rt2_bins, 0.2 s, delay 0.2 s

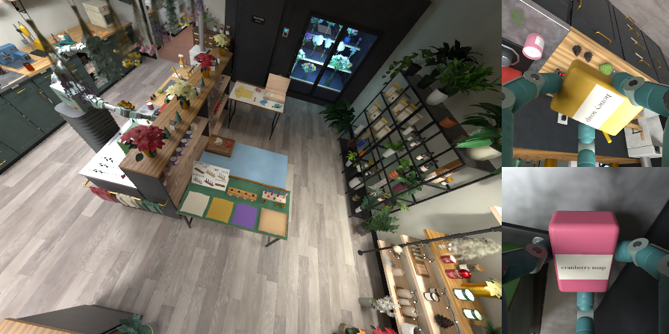R 227 -793 165, -18 -11 -98, -5 -99 12, 53, tips 0 -37 146, 29 17 145, -29 17 145. L 530 80 583, 35 -29 -89, 22 95 -22, 53, tips 0 36 146, 29 -15 146, -30 -16 146. Base. Camera -822 -2177 1896, 57 8 -82, 39 -90 18

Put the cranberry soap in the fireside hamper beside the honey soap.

0 134 132 148 128 128 128 187 128 128 128 128 128 128 128 128 128 128 128 128 128 128 128 187 128 128 128 128 128 128 128 128 128 128 128 128
